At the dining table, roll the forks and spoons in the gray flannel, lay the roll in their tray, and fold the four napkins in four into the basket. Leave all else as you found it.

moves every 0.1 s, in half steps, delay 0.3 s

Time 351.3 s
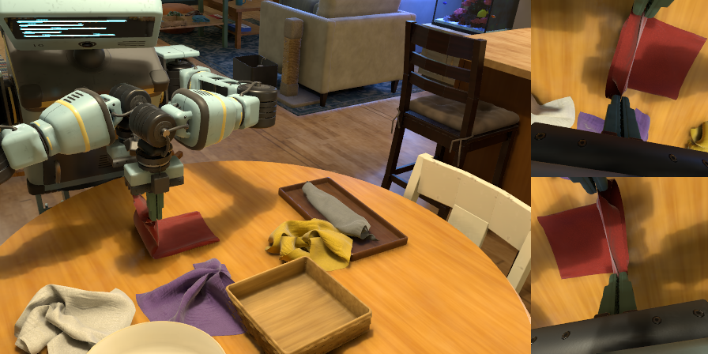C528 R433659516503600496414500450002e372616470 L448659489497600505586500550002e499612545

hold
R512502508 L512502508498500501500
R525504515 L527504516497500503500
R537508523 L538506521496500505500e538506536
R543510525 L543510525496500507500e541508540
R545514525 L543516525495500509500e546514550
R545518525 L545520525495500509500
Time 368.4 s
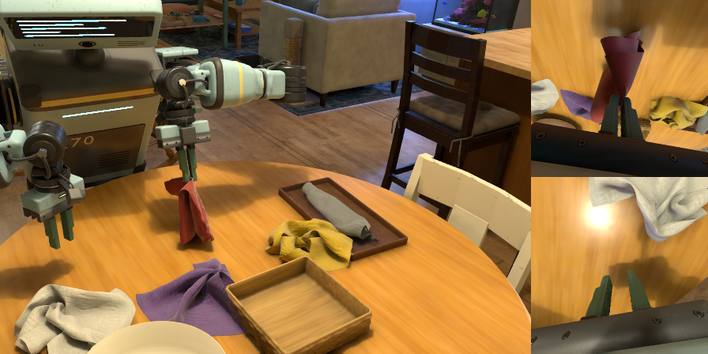C528 R403664471500600500450500413024e327621461 L464648513517594470589498546006e518606572

L554470471498498499500
L551474467496498499500e503494511
L549478466496498499500e502492509
L544484469498498499500e501496504
L537490471498498499500
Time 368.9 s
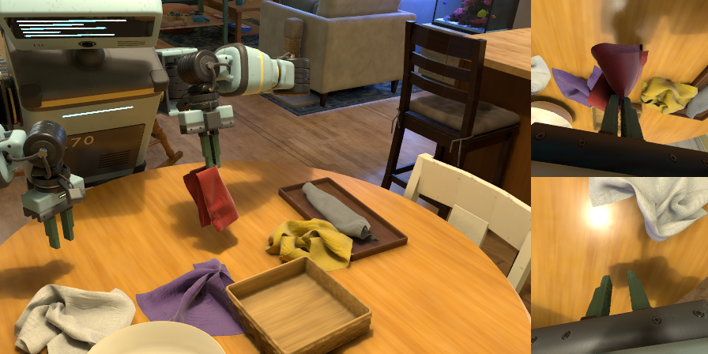C528 R403664471500600500450500413024e327621461 L479637508518594470587499548006e521604579

L527494477498498499500
L519494483
L511498491
hold
hold
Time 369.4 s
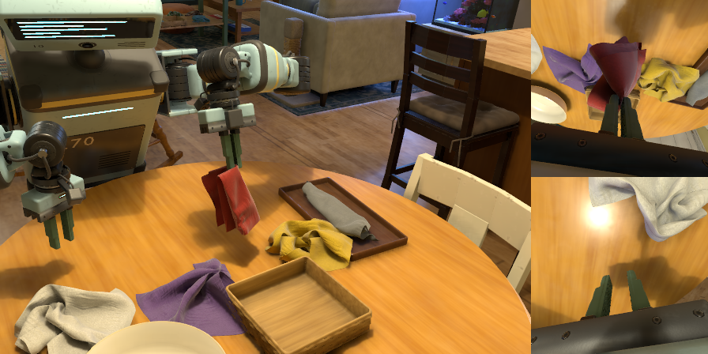C528 R403664471500600500450500413024e327622461 L490633500519593468587500550006e521603579

hold
hold
hold
hold
hold
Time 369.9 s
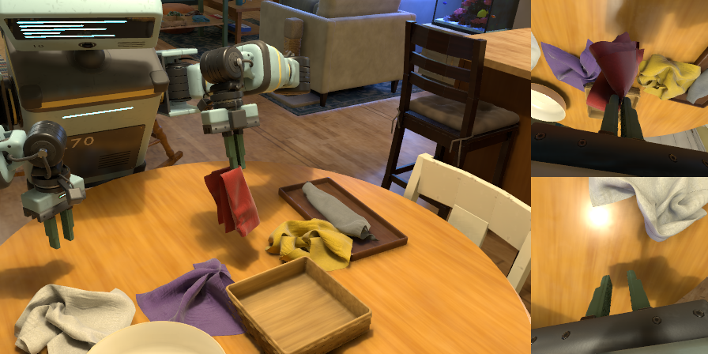C528 R403664471500600500450500413024e327622461 L491632499519593468586500550006e521603579

hold
hold
hold
hold
hold
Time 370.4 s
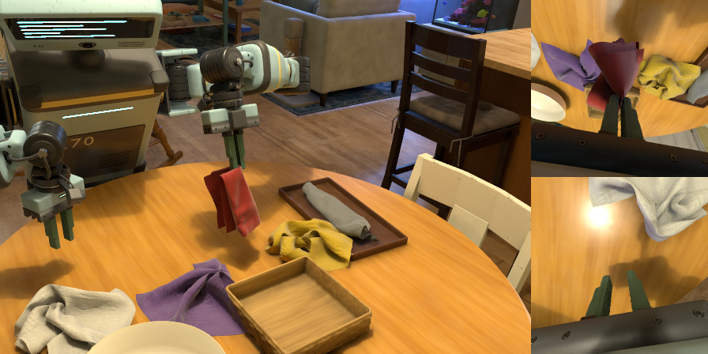C528 R403664471500600500450500413024e327622461 L491633499519593468586500550006e521603579

hold
hold
hold
hold
hold
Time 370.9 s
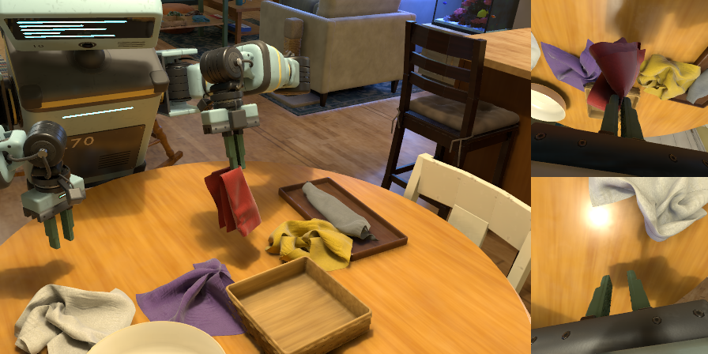C528 R403664471500600500450500413024e327622461 L491633499519593468586500550006e521603579

hold
hold
hold
hold
hold
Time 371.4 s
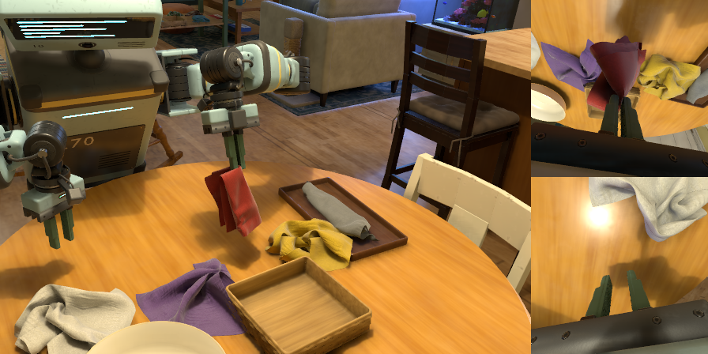C528 R403664471500600500450500413024e327622461 L491633499519593468586500550006e521603579

hold
hold
hold
hold
hold
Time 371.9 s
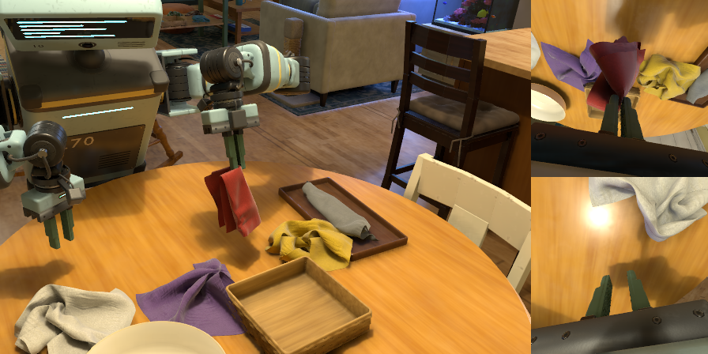C528 R403664471500600500450500413024e327622461 L491633499519593468586500550006e521603579

hold
hold
hold
L501500496
L505498481498500501500
L511494461495500503500
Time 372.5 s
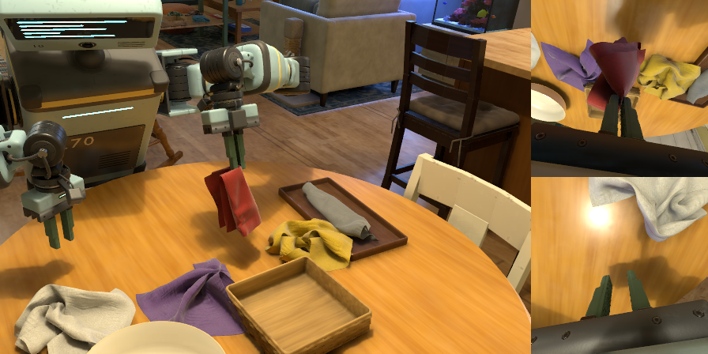C528 R403664471500600500450500413024e327622461 L491633499519593468586500550006e521603579

L518492443493502504500
L520492431492502506500
L521492425492502506500e484502467
L521492425490502506500e483498466
L523494425490502506500e482500468
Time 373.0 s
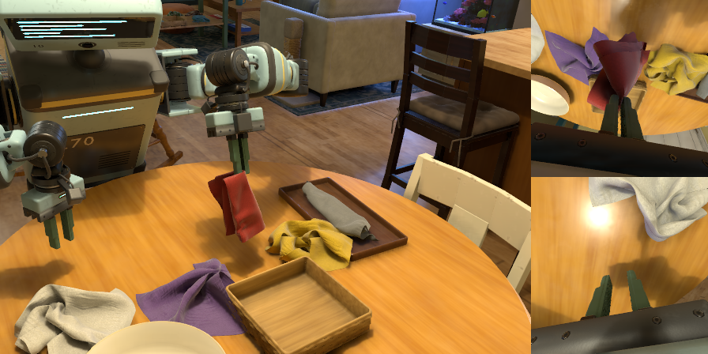C528 R403664471500600500450500413024e328622461 L493632492517592465587503550006e520604576

L523498425490502507500
L524498424490502506500
L523498425492502506500
L523500425493502504500
L523502425493502504500
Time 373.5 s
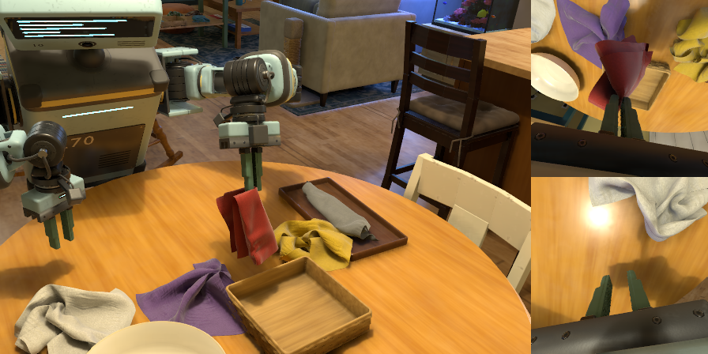C528 R403664471500600500450500413024e327621461 L500630470510590457587513547006e515604566

L523504425493502504500
L523506427492502506500
L521514431492504508500
L517526440491504510500
L511538460492504508506
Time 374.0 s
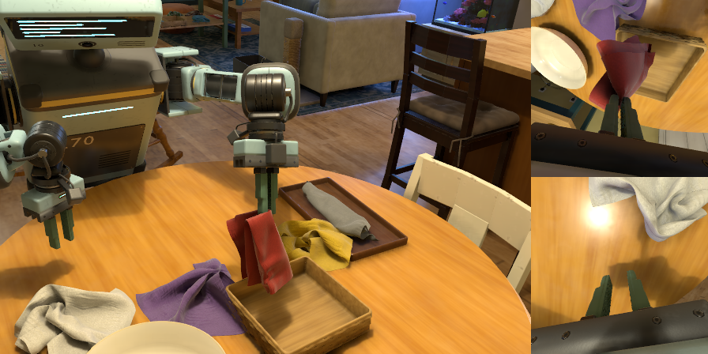C528 R403664471500600500450500413024e327621461 L507631450505587452587520545006e505605552

L506544479495504505500
L502538492497502503500
L501530498497502503500
L501516498
hold
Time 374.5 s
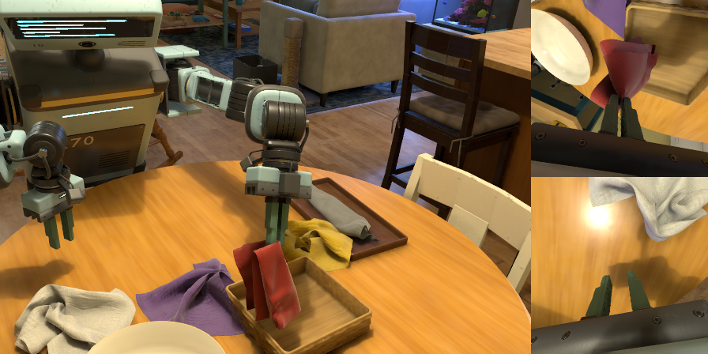C528 R403664471500600500450500413024e327621461 L510640439497585447587528540006e494609542

hold
hold
hold
hold
hold
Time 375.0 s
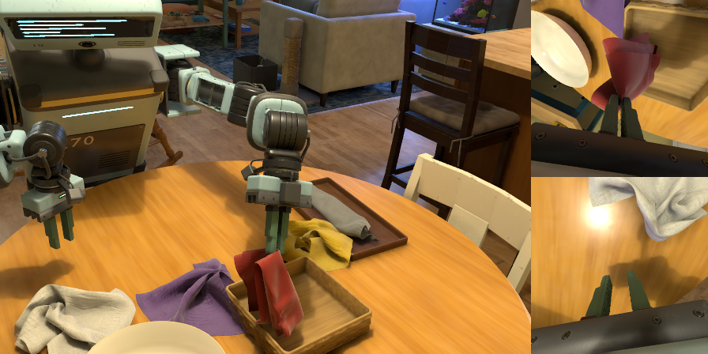C528 R403664471500600500450500413024e327621461 L510643439496584446587529539006e495612543

hold
hold
hold
hold
hold
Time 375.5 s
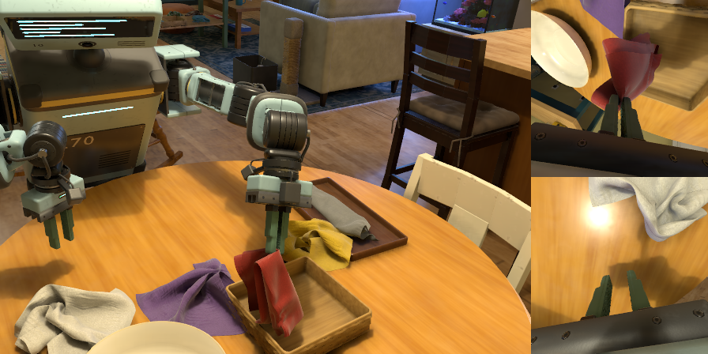C528 R403664471500600500450500413024e327621461 L510643439496584446587529539006e495612543

hold
hold
hold
hold
hold
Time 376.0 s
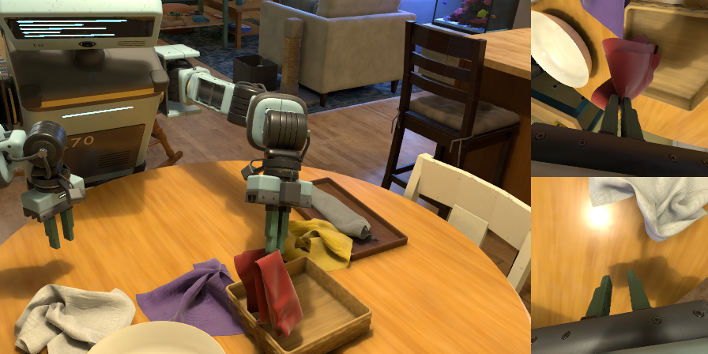C528 R403664471500600500450500413024e327621461 L510643439496584446587529539006e495612543

hold
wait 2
L512500508502498499500
L526500518504496495500
L540498526505494489500e521488514
L548500528508492488500e517488519
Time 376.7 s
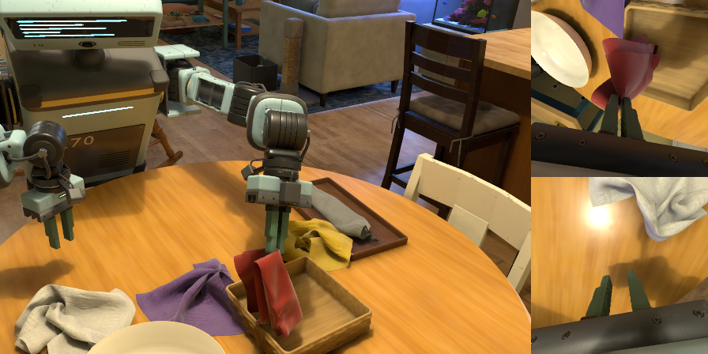C528 R403664471500600500450500413024e327621461 L510643439496584446587529539006e495612543

L550500529508492486500e515488513
L550506529510490486500
L548510528511490484500
L543526525510490486500
L525540513510492488500
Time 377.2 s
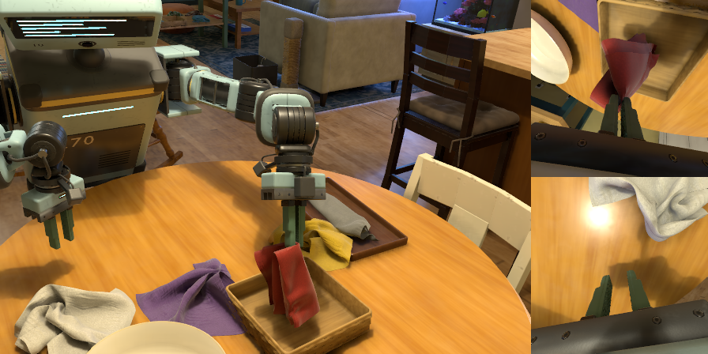C528 R403664471500600500450500413024e327621461 L520643446507587451587519546006e500610546

L506550502508494492500
L488550490504496493500
L482546484502498494500
L474544482503498497500
L472544482
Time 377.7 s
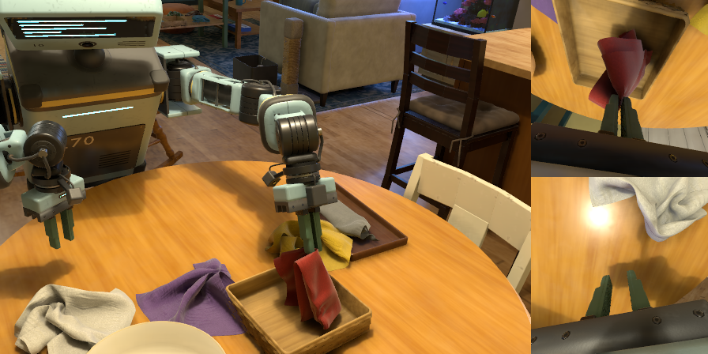C528 R403664471500600500450500413024e327621461 L529650450520589460584505553006e501612547

L470542481501498498500
L470538481501498496500
L472532482
L475526485
L482518489
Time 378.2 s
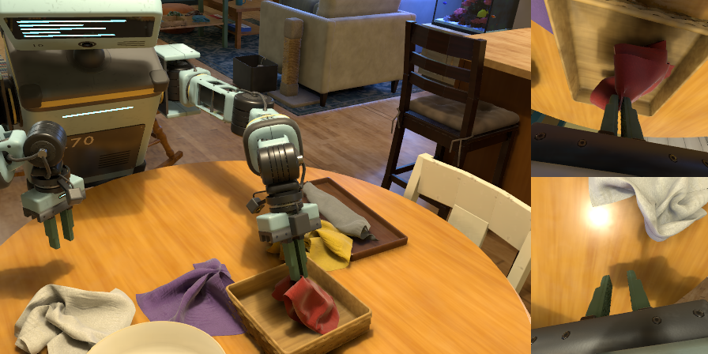C528 R403664471500600500450500413024e327621461 L522662446524589462583501555006e496618543

L486512492501500498500
L493506496
hold
hold
L500500500
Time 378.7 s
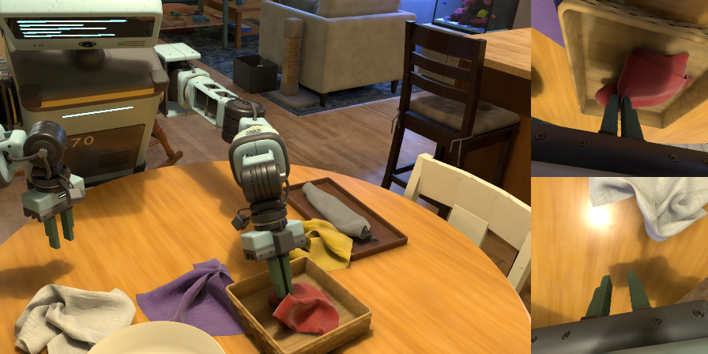C528 R403664471500600500450500413024e327621461 L516669442526589462583499555006e491621539

L500498500
L505484504499500502500
L510466507499502504500
L513448512498502506500
L511438511496504505500e521464514
L508432508496504505500
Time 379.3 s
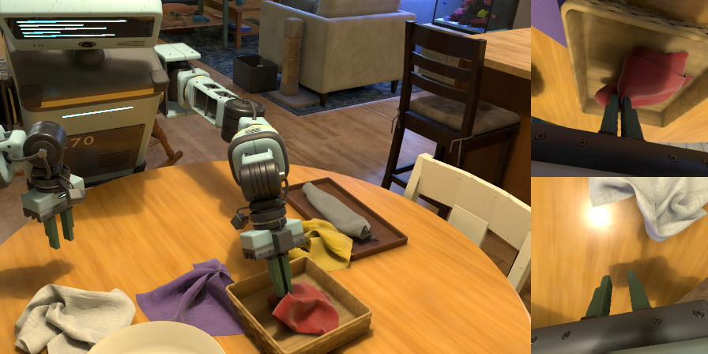C528 R403664471500600500450500413024e327621461 L517667442525589462583500555006e491620539

L500430506496504505500
L491432502496504507500
L484434498494504507500
L477436493494504507500
L470438489496504507500
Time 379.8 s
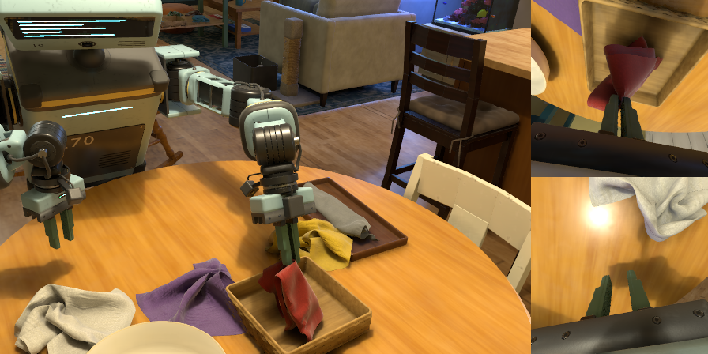C528 R403664471500600500450500413024e327621461 L518650445519589459585506553006e495612542

L459448484494506507500
L448466479493506509500
L441480475493506509500
L437490472495506509500
L434496469495506509500
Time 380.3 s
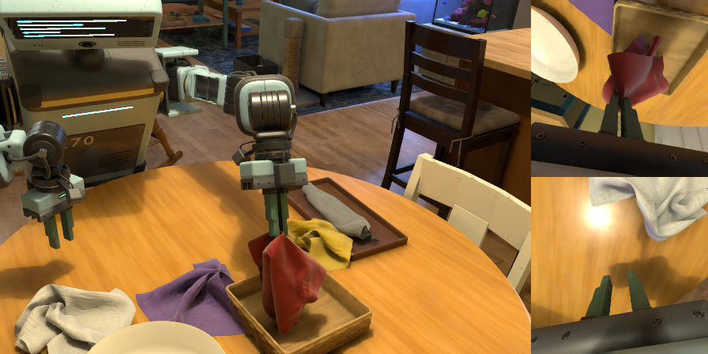C528 R403664471500600500450500413024e327621461 L510634442512588453586514548006e492605541

L438500468496504507500
L451510474496502505500
L466522482497502503500
L480528488497502503500
L490524493
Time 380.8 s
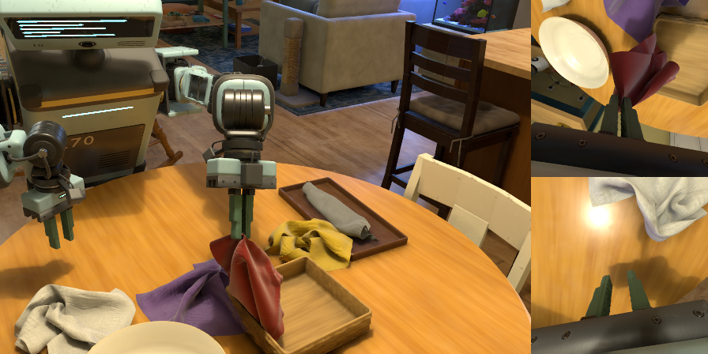C528 R403664471500600500450500413024e327621461 L494632434503586449587523543006e484604536

L495514496
hold
hold
hold
hold
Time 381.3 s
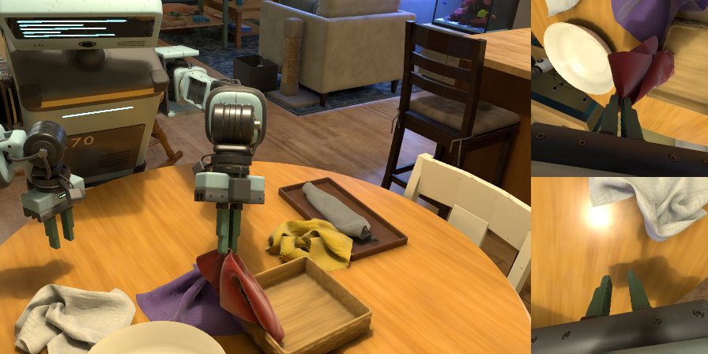C528 R403664471500600500450500413024e327621461 L490638431501585448587525542006e483608535

hold
hold
hold
L498478506501498498500
Re500498500 L497456512503498497500e496466505
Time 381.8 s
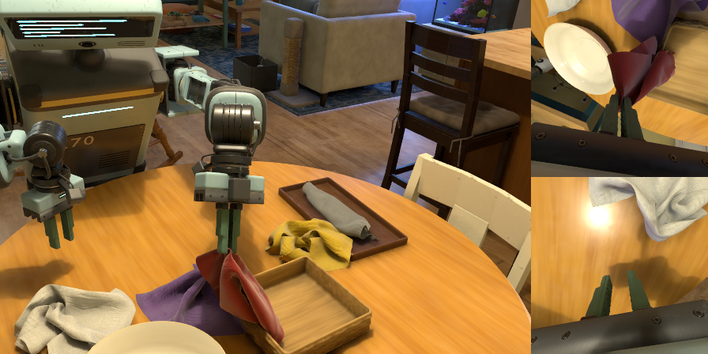C528 R403664471500600500450500413024e327621461 L490638431501585448587525542006e483608535

L489440526505496495500
L480440540509492496500
L470452556513488499500
L460466568514488502500
L455478572514488502500
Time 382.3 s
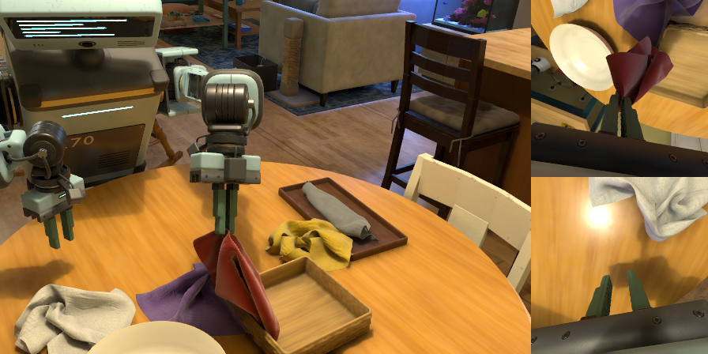C528 R403664471500600500450500413024e327621461 L488628435504587450587522545006e483602536

L452484576514488502500
L452490576513488504500e528486525
L454496576515488504500e523484523
L453500578515488504500
L451504578515488504500
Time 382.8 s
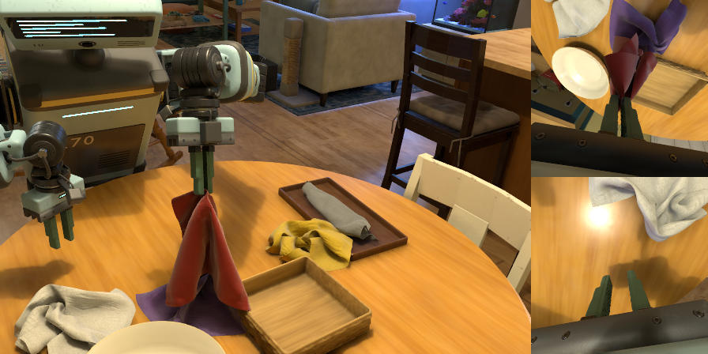C528 R403664471500600500450500413024e327621461 L476620453508592461581517557006e492597543

L451504578515488504500
L451506578517486505500e511494513
L454508576515488504500e508476517
L455510572515488504500e507474519
L459510565513490504500e505486512
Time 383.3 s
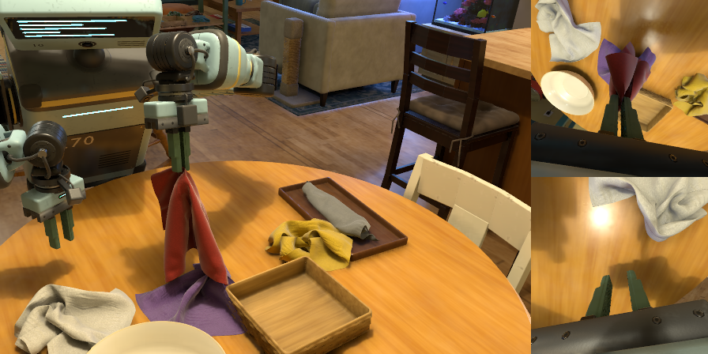C528 R403664471500600500450500413024e327621461 L464621474509596474573512568006e497595548

L466512555512492503500e505498505
L474510540510494503500e503496505
L481508530507494504500e502490507
L489504516e502492507
hold
